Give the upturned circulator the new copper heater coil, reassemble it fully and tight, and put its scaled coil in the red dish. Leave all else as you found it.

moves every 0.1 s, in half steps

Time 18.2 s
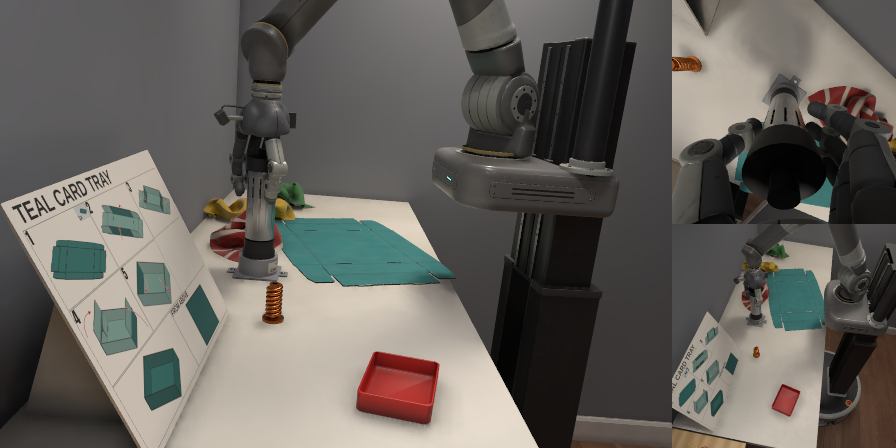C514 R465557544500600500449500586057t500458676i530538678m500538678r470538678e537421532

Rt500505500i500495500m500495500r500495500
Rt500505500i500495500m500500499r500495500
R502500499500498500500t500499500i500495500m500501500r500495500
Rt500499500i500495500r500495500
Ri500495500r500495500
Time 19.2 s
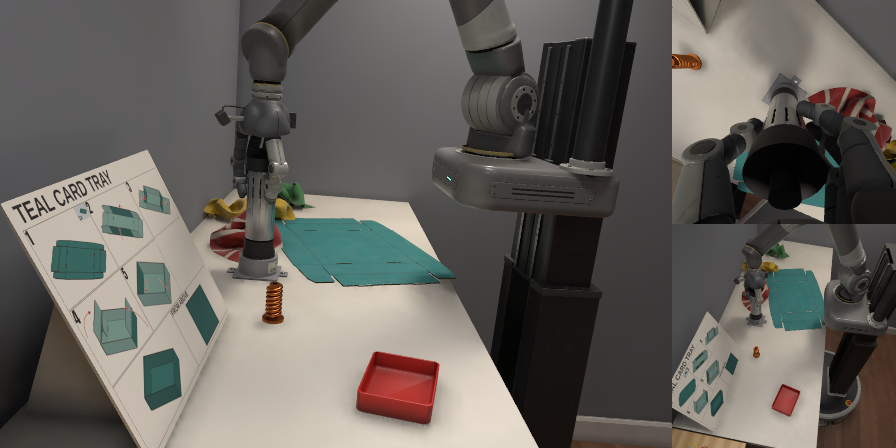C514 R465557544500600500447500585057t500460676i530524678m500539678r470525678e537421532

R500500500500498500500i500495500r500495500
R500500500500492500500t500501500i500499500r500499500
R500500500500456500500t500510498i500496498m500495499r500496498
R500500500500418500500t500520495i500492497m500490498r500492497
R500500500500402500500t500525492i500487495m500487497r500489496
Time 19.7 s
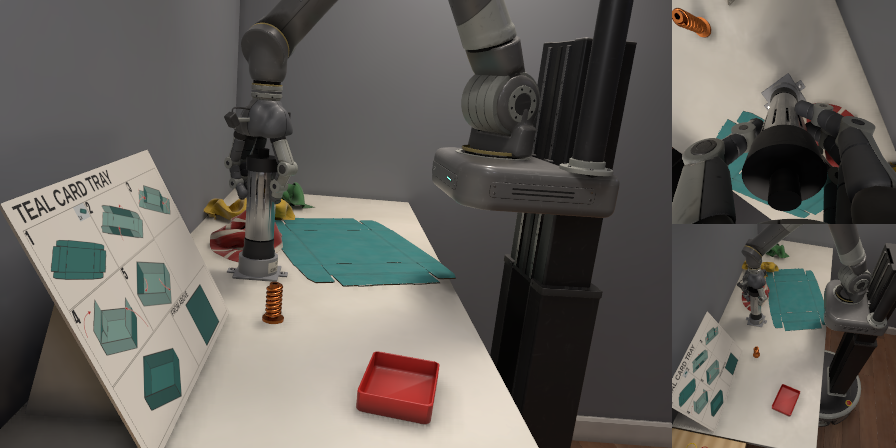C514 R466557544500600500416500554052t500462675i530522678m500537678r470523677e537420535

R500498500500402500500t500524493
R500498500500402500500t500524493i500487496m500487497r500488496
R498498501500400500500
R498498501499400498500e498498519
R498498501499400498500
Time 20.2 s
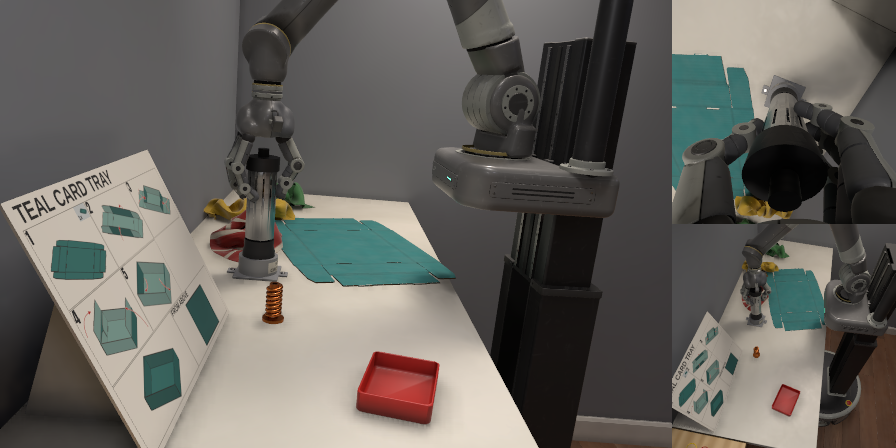C514 R466557544500600500408500462051t500463675i530521677m500537678r470522677e537419542

R497498499500400500500
R499498498500400500500
R499498498500402500500
R499498498500402500500
R499498498500400500500
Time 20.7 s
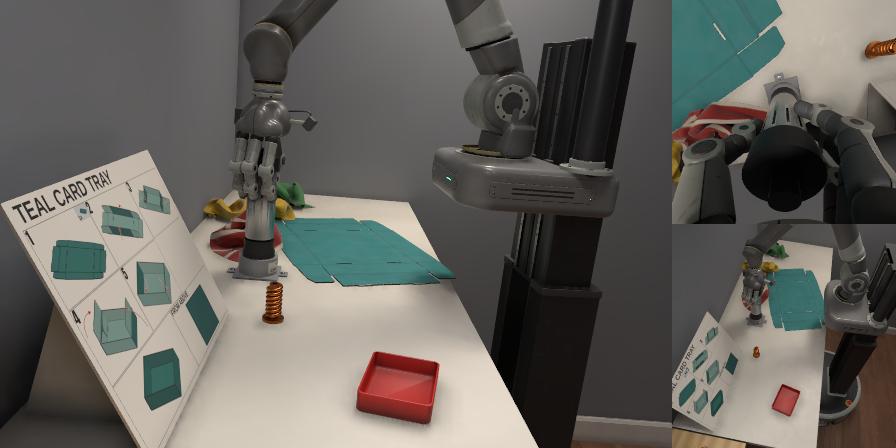C514 R466557544500600500479500402051t500463675i530521677m500537677r470522677e537419548

R499498498499400498500
R499498498499402498500
R499498498500402500500
R499498498500400500500
R499498498500404500500e499500512
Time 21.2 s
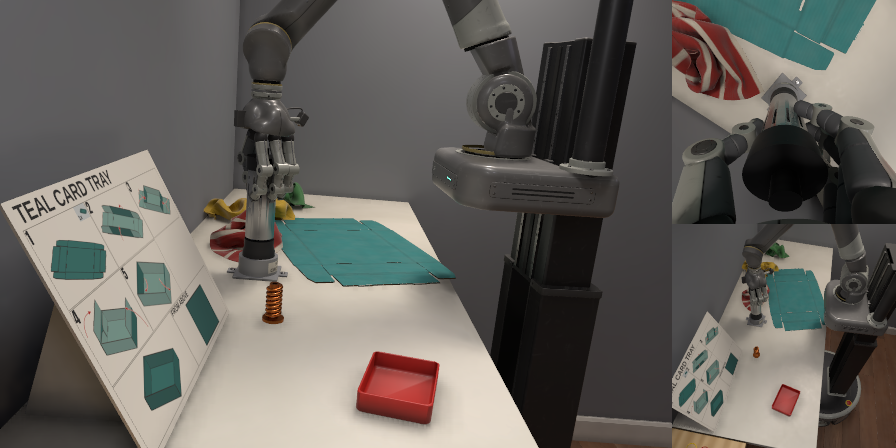C514 R465556544500600500569500428051t500463675i530521678m500537678r470522677e536419554

R499496498500428500500
R502496499500450500500
R500496500500460500500
R500496500500466500500
R500496500498480501500
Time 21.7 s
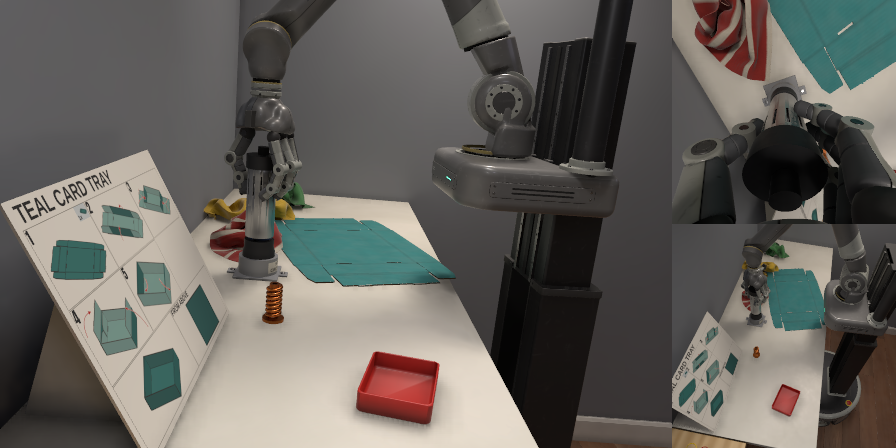C514 R465556544500600500594500465051t500463675i530521678m500537678r470522677e536419556

hold
R500498500500500500500
hold
R500498500
R501484502
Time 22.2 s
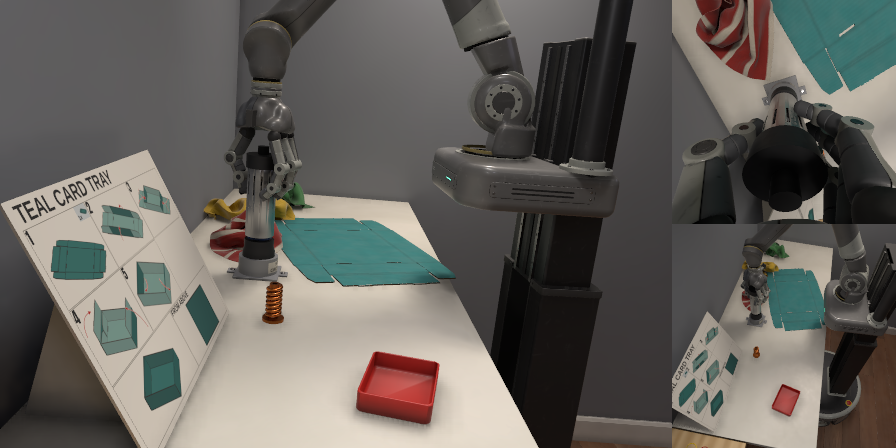C514 R465555544500600500594500465051t500463675i530521678m500537678r470522677e536419556

R501464502
R502438499
R502414499
R500400500
R500400500
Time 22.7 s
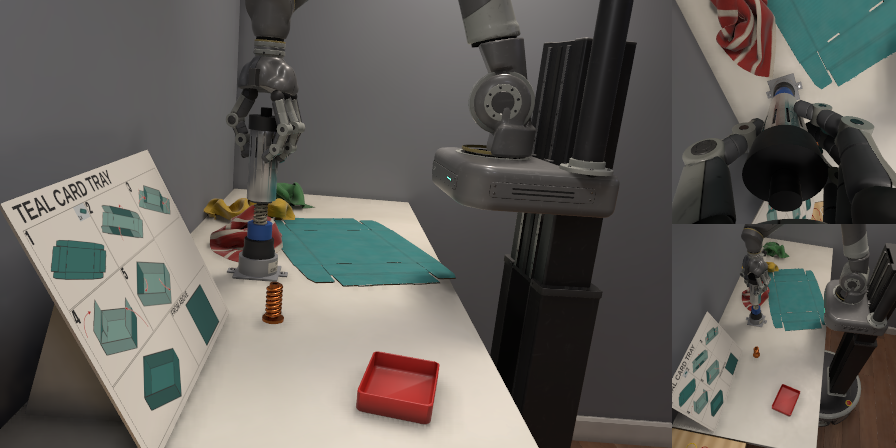C514 R465534544499600500594500465051t500463675i530521678m500537678r470522677e548414555

R498418501
R500438500
R500448500
R499448498e516496510
R502446486500504500500e515496508
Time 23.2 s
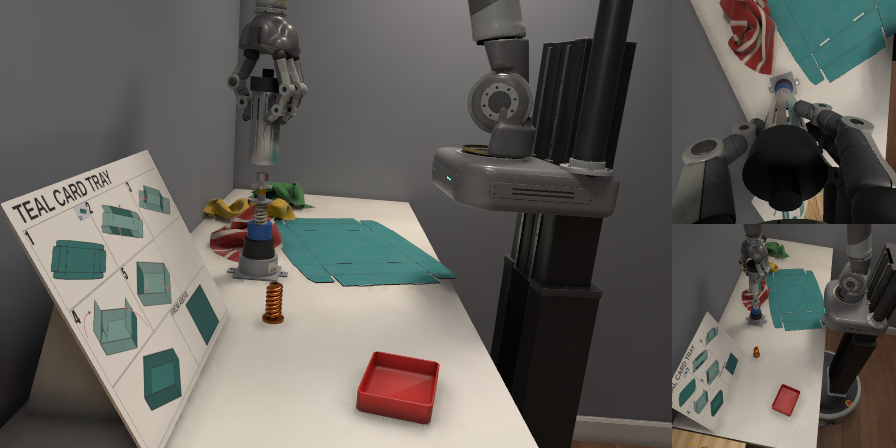C514 R466517544500600500594500465051t500463675i530521678m500537678r470522677e556411555

R504446469500508500500
R511470438499512498500
R514500417500518500500
R514524408502520499500
R514536408500522500500
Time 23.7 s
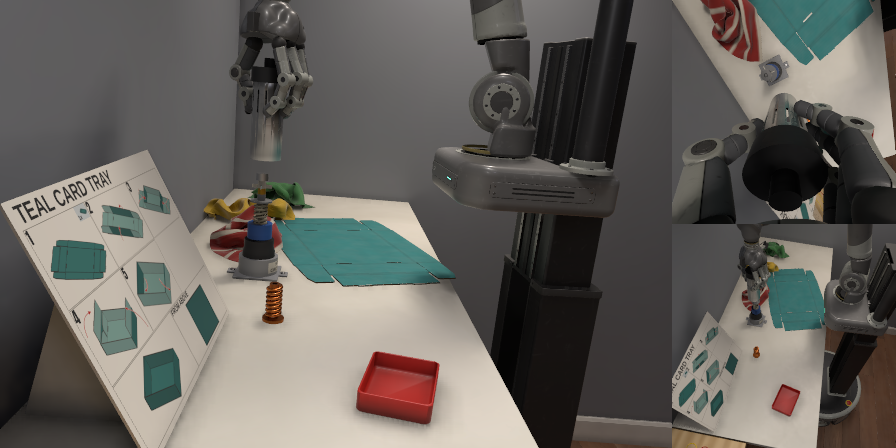C514 R469515524500600501587500451051t500463675i530521678m500537678r470522677e557411552

R515546410498522501500
R516552411498520501500
R514554412500518500500
R514556412500518500500
R514556412498520501500
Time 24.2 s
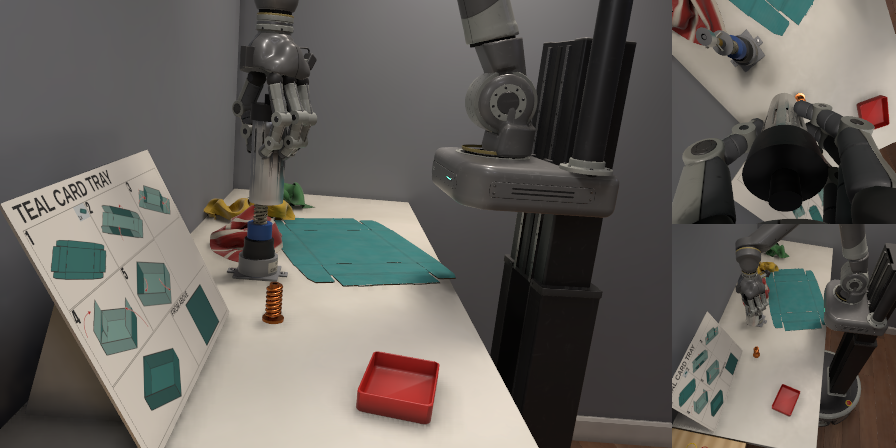C514 R473531499500600501576500435051t500463675i530521678m500537678r470522677e546414548

R515554414498520501500
R515552414498520501500
R515554414498520501500
R514554412498520501500
R514556412498518501500
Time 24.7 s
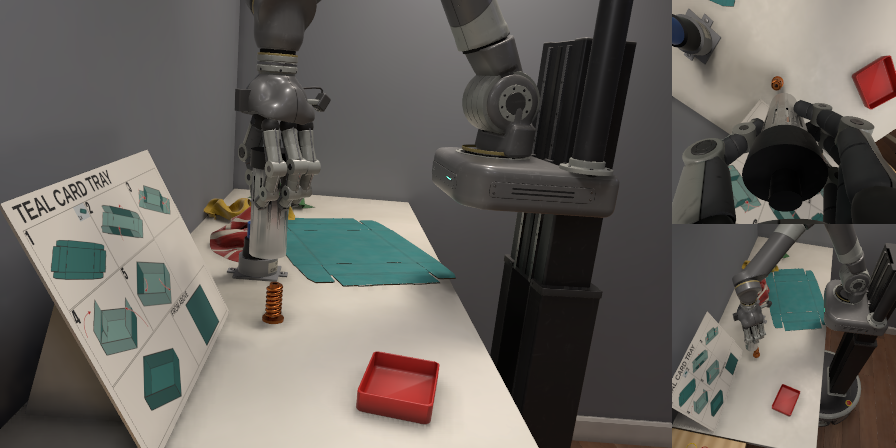C514 R477544477500600501563500422051t500463675i530521678m500537678r470522677e533422537

R513558415498518501500
R513560419498518501500
R513560424498518501500
R511556429498516501500
R509542446498512501500
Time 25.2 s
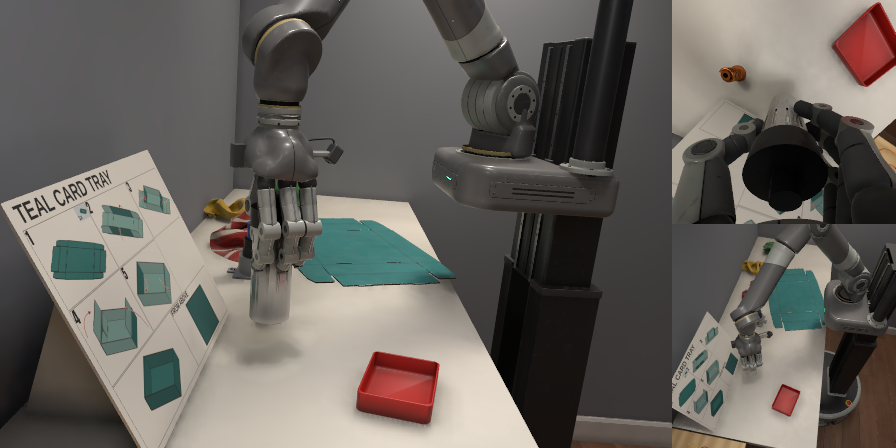C514 R481563453501600501547500412051t500463675i530521678m500537678r470522677e523433520

R503526467498508501500
R502510486
hold
hold
R499498503498500501500
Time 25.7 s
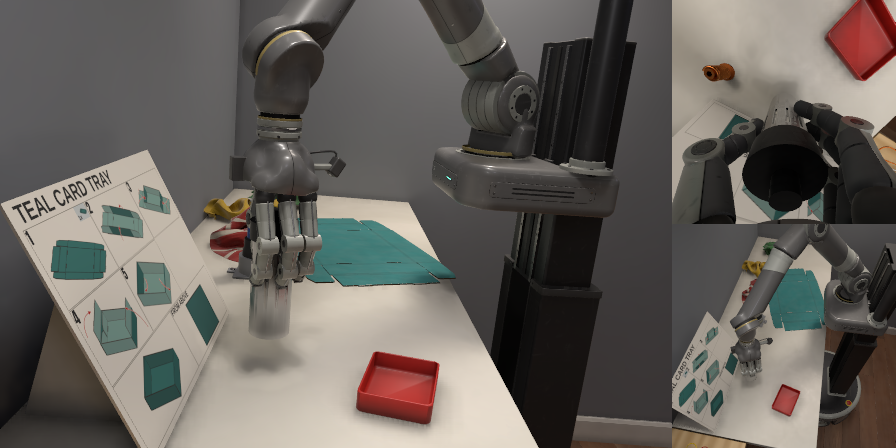C514 R481565450500600500545500411051t500463675i530521678m500537678r470522677e522436517

hold
R500504500
R500518500
R500534500m500487497r500489497
R501546502
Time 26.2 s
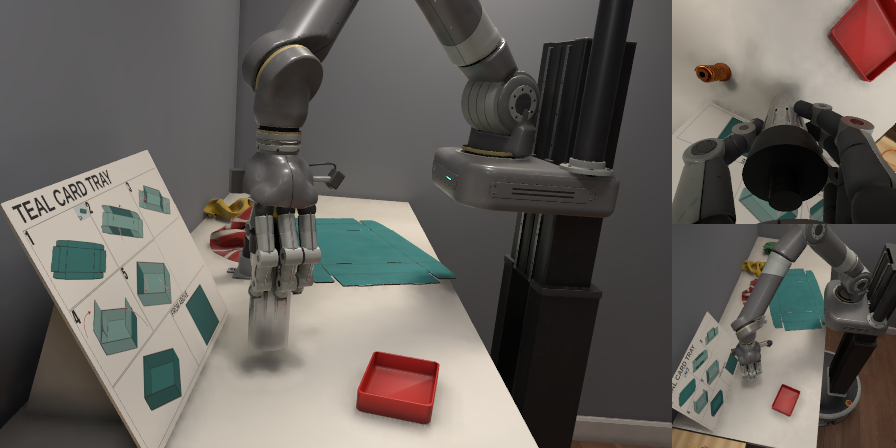C514 R481571450500600500545500411051t500463675i530521678m500537678r470522677e520438516

R501544502
R501528502
R500512500
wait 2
R500500500t500522495i500489497m500487498r500490497
Rt500511500i500501501m500494501r500501501
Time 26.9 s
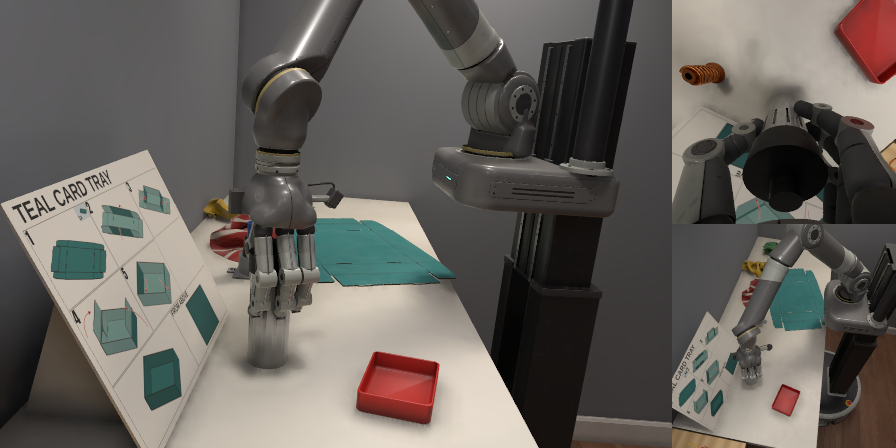C514 R481576450500600500545500411051t500463675i530521678m500537678r470522678e518441514

Rt500492506i500535507m500515505r500535507
Rt500463506i500569500m500538504r500568500
Rt500449501i500595478m500546500r500594478
Rt500455496m500534496r500570474
Rm500521495
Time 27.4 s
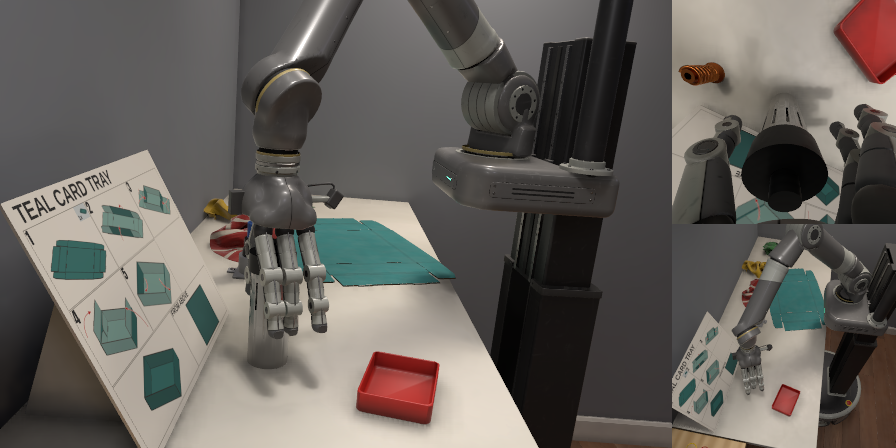C514 R481576450500600500545500411136t500421681i530610668m500581681r470610668e518441514

R501500502t500487495i500514489r500514489
Rt500493497i500506495
R500498500t500495498
R500484500
R500468500
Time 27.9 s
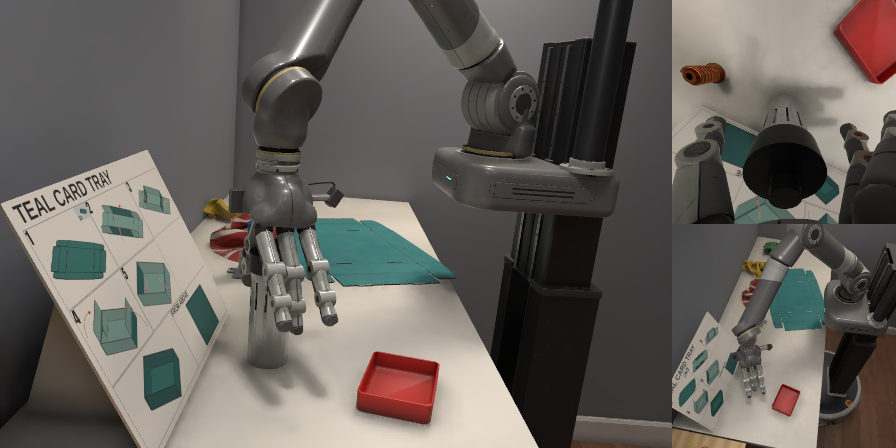C514 R481576450500600500545500411152t500408676i530625657m500590678r470624657e518440514

R500444504500506500500
R499420512500516500500
R496406524502536499500
R495404534502556499500t500504500m500497500
R493410544502572499500t500512500m500489500
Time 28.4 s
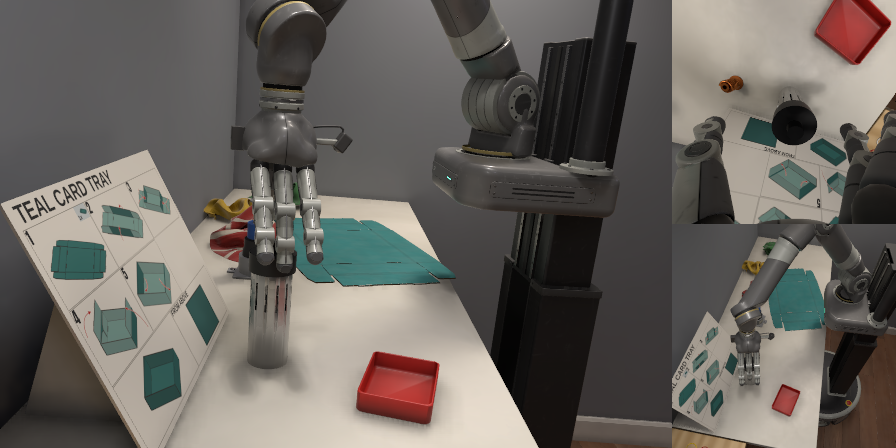C514 R480554455500600500520500402152t500408676i530625657m500589678r470624657e528429521

R490418552502586499500t500512500m500489500
R489428559499596498500t500511500m500490500
R489436564499602498500t500509499m500490499
R488440564502606499500t500507500m500489500
R489444564502606499500t500506500m500490500
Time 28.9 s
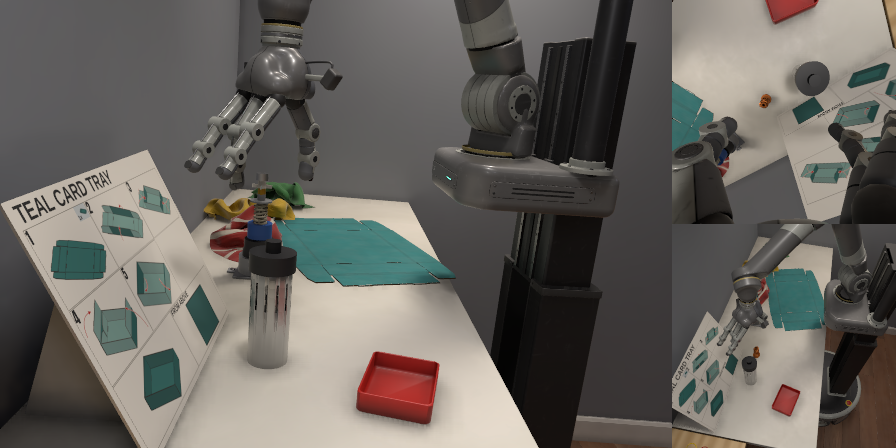C514 R478534471499600499432499426124t500424676i530625657m500571678r470624657e543418530

R489458564502604499500t500506500m500489500
R489474564501604497500t500507500m500489500
R489490564501606497500t500508500m500489500
R488500564502606499500t500508500m500489500
R489506564500606500500t500508500m500489500
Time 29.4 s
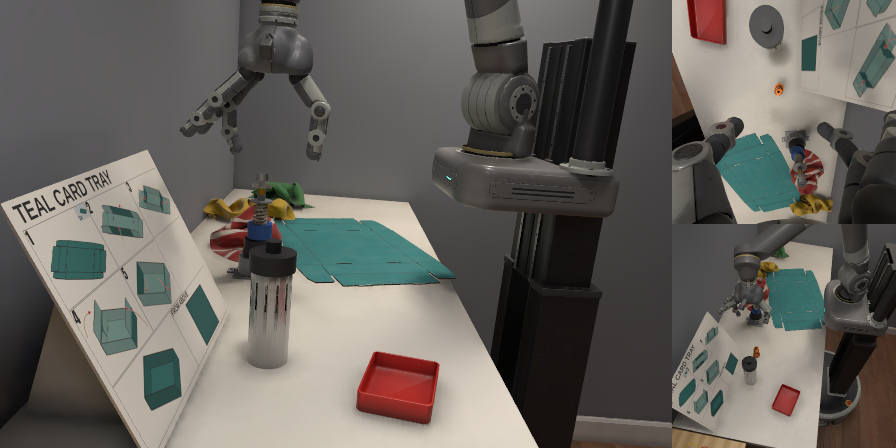C514 R475527489500600500402500521099t500433676i530625657m500556678r470624657e550414535

R490510565500606500500t500509500m500488500
R489512564502604499500t500509500m500488500
R489514564502604499500t500509500m500488500
R489516564503606501500t500509500m500488500
R489514564501606502500t500509500m500488500
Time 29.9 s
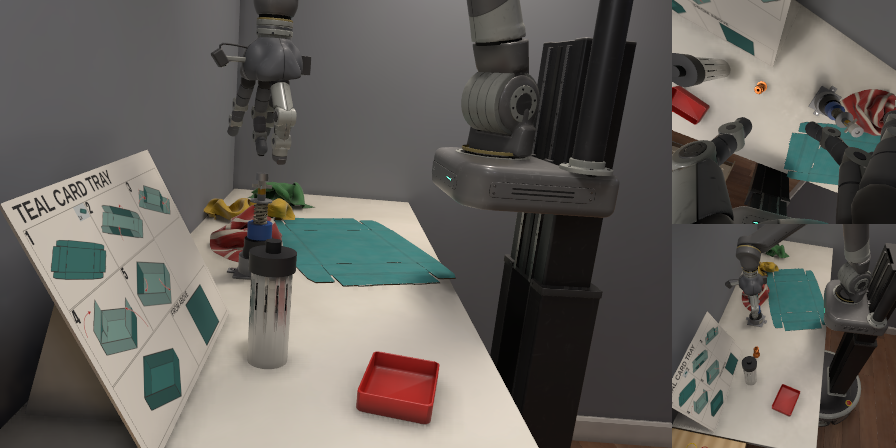C514 R472531507500600500469500595070t500445676i530625657m500538678r470624657e552413538

R489514564500606500500t500511500m500489500
R489512564500606500500t500511500m500494500
R489514564502606499500t500512500m500496500
R489514564502606499500t500512500
R489514564503606501500t500513500
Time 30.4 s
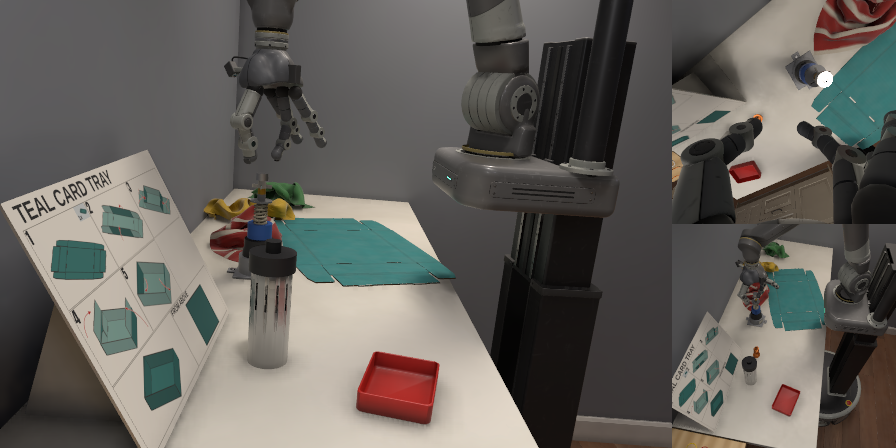C514 R469535525501600499566500575045t500460676i530625657m500528678r470624657e551414539

R489514564501606502500t500502499m500496499
R491518563501602502500t500508498i500496504m500486496r500496503
R490522561502596499500t500503499i500500501m500499499r500501500
R492524542502574499500t500511498i500496503m500490497r500497503
R495526525500550500500t500503501i500501499m500507502r500502499
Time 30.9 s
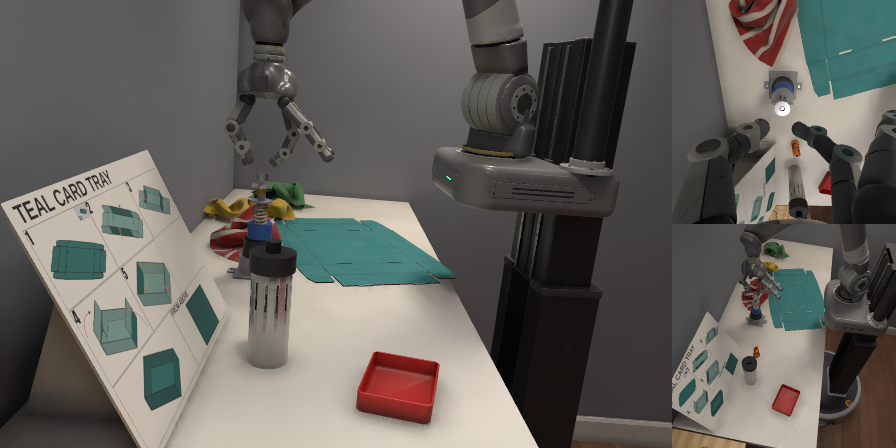C514 R466539540501600500600499498029t500468675i530624658m500521676r470624658e547415538

R499528516501538502500i500503498m500506502r500501499e485510479
R499526516501536502500t500499501i500503497e486516454
R500520509500534500500i500503497e489522434
R499514503502534499500r500503497e491526424
R499510503502534499500e493528423
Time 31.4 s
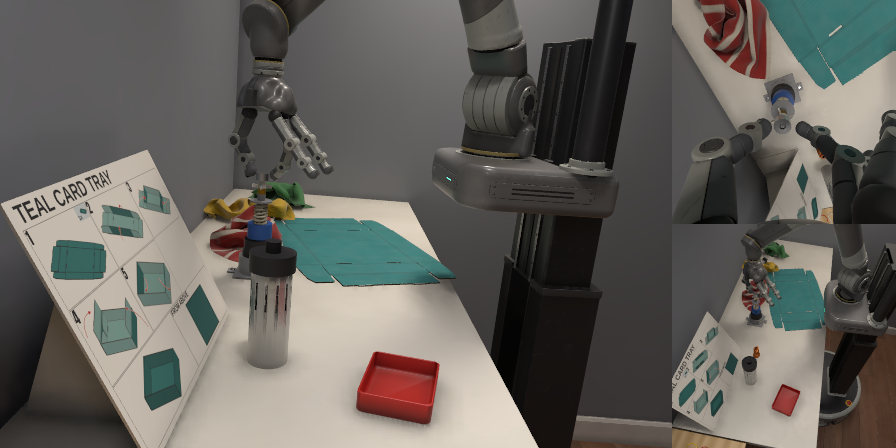C514 R466546544500600499592499461032t500471676i530623658m500526678r470621660e543420524

R499508503500534500500e493532423
R501508502500534500500e494538420
R500504500501534502500e494546418
R500502500501528502500e496540435
R500500500
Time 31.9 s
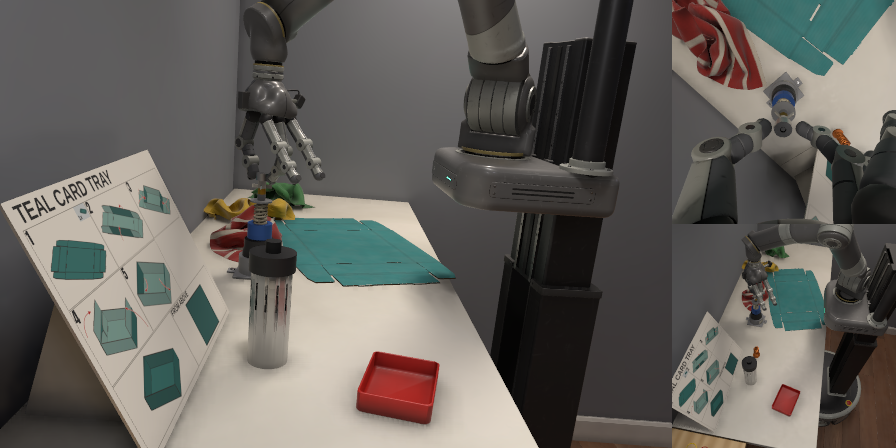C514 R466548544500600500572500431033t500471676i530624657m500527678r470622659e542430503

hold
hold
hold
Rt500505500m500495500r500502498e497508490
hold
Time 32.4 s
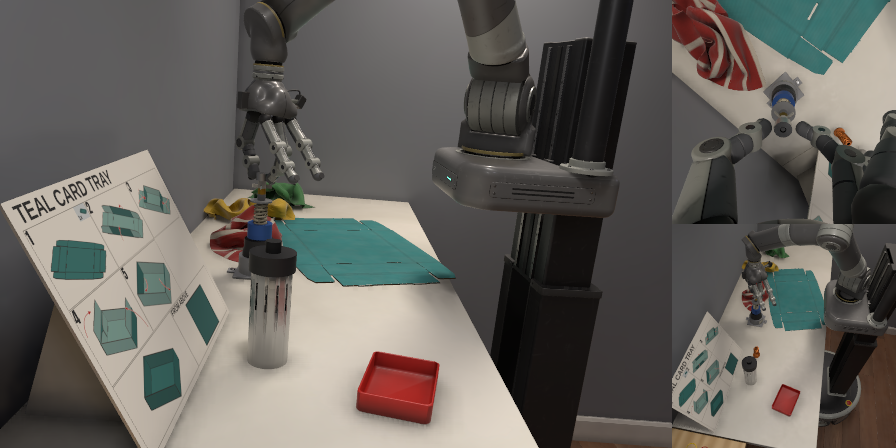C514 R466548544500600500572500431031t500472676i530624657m500526678r470622659e542431502

Rt500505500m500495500e497512486
Rt500505500m500495500e497516481
R500500500500498500500t500499500m500495500e498514483
Rt500501499m500498499e497512486
Rt500512496i500497503m500483493r500501499e497512486
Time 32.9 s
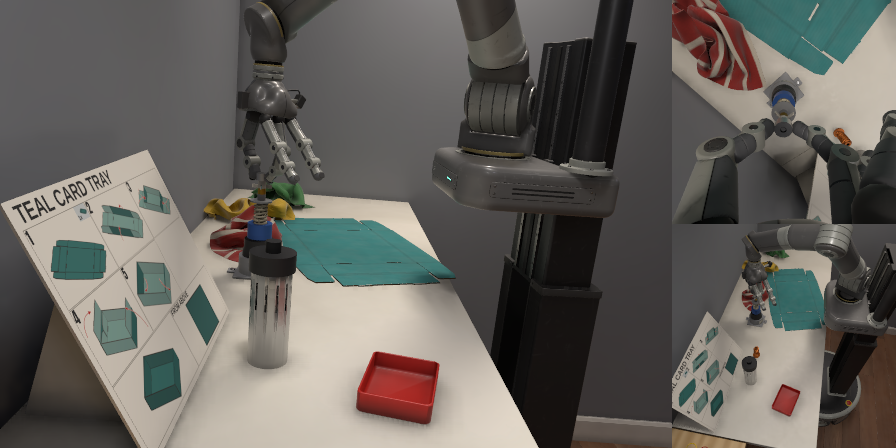C514 R466548544500600500573500431023t500475676i530624657m500521679r470621660e541435498

R500500500500492500500t500524491i500493506m500468484r500498502
R500500500500456500500t500530486m500458476r500494505
R501500502500418500500i500492506r500492506
R501498502500402500500t500529486i500492506m500458476r500492506
R501498502500398500500i500492506r500493505
